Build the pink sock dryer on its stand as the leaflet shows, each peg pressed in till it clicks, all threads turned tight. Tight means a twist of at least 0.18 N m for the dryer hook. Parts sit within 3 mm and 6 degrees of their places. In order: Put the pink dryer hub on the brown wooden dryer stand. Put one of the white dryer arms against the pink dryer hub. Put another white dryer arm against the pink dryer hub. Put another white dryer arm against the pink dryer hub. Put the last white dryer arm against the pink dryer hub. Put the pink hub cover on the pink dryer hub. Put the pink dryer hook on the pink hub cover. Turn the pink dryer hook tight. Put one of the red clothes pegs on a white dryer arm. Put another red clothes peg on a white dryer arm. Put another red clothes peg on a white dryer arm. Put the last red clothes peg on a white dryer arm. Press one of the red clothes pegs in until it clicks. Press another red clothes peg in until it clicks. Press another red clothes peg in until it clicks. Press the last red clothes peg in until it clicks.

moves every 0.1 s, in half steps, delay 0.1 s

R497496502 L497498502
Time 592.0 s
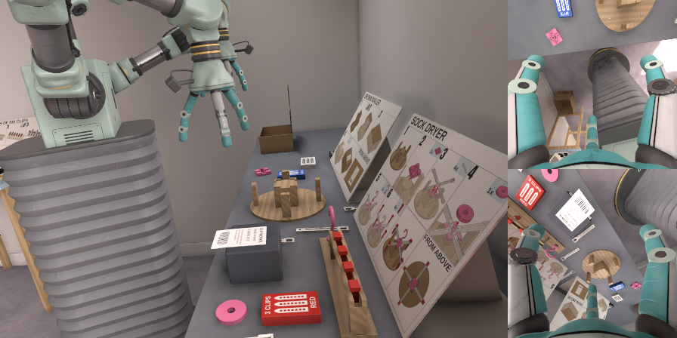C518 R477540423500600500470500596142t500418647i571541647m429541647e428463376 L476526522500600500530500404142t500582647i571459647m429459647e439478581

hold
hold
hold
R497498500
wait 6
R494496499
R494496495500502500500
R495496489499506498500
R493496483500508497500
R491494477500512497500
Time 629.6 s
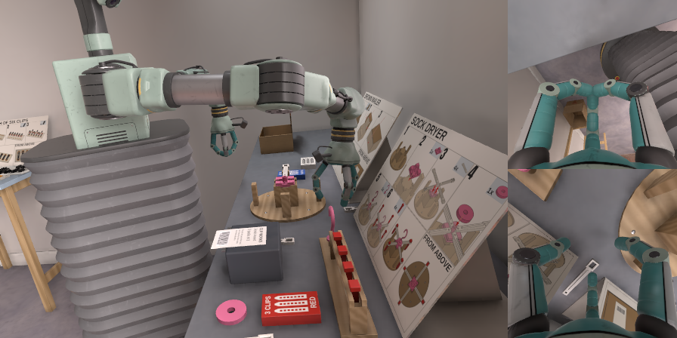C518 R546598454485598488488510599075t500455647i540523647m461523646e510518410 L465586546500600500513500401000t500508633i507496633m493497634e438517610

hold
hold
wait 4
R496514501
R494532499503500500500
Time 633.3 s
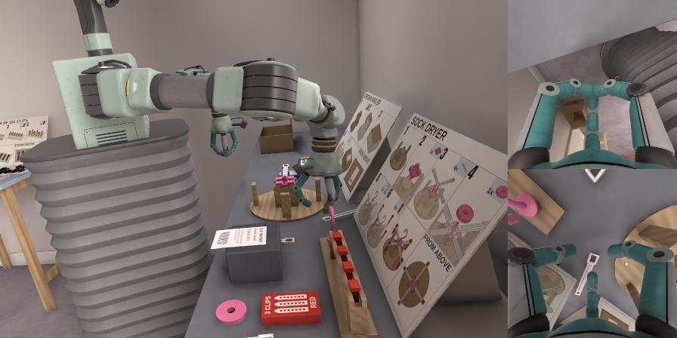C518 R535600446490599493481505598048t500468635i527516634m473516633e505519393 L465586546500600500513500401000t500508633i507496634m493497634e438517610

R563518541511482485500t500503499i497498499m504498500
R544522528506486488500t500496503i496498498m504498498
R526516516504492492500t500493503i498499500m502499500
Rt500501499
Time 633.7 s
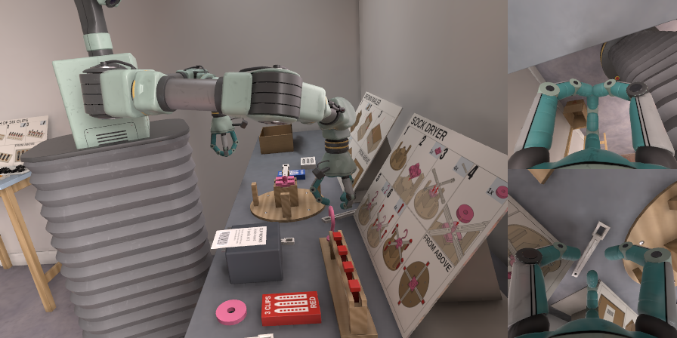C518 R546604453498600499470501595039t500472634i524514632m476513632e507522400 L465586546500600500513500401000t500508633i507496634m493497634e438517610

hold
hold
R497498500t500502499
hold
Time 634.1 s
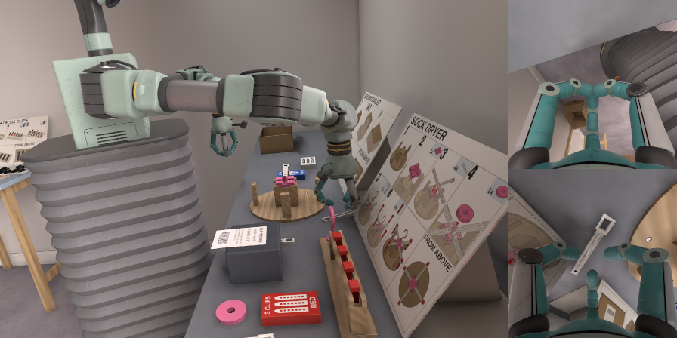C518 R548605454500600500468500595038t500473633i523513633m477513633e507523401 L465586546500600500513500401000t500508633i507496634m493497634e438517610

R497500500
R496516498
R496532498
R496544498
R497542500
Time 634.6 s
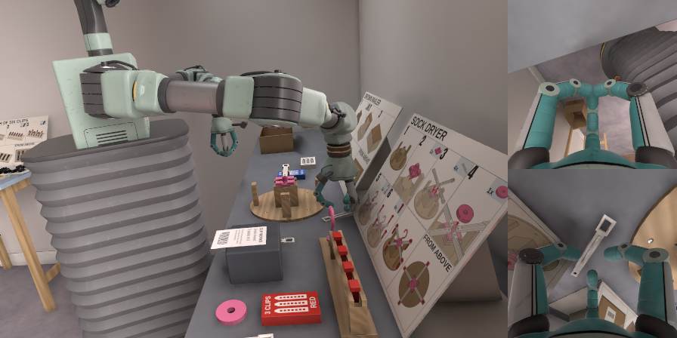C518 R548607454500600500468500595037t500473633i523513633m477513633e507524401 L465586546500600500513500401000t500508633i507496634m493497634e438517610

R497530500
R497516500
hold
Rt500504500i496498500m504498500
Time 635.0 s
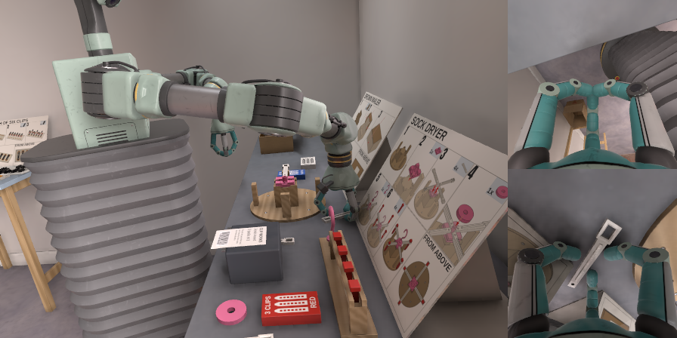C518 R548613454500600500469500595037t500473633i523513633m477513633e507528402 L465586546500600500513500401000t500508633i507496634m493497634e438517610

Rt500505500
Ri496498500m504498500
Rt500503500i496498500m504498500
Rt500503500i496498500m504498500
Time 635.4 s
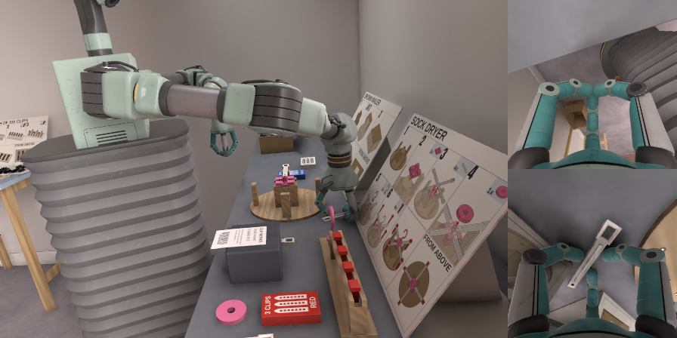C518 R548613454500600500469500595029t500478632i520511632m480511632e507528402 L465586546500600500513500401000t500508633i507496634m493497634e438517610

Rt500503500i496498500m504498500
Rt500503500i496498500m504498500
Rt500503500i496498500m504498500
Rt500499500i496498500m504498500
